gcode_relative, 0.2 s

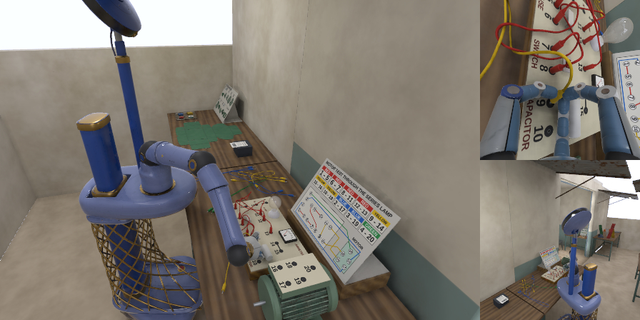R 508 -234 75, 23 75 -62, 96 -5 29, 7, tips 0 -13 132, 9 7 131, -4 9 131. Base. Camera 471 -1036 909, -3 88 -48, 100 3 1

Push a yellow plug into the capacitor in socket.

G91 G1 X0.4 Y-3.2 Z0.9 A-5.6 B5.6 C2.9 S0.0
M100 (thumb) 0.0 0.1 1.0
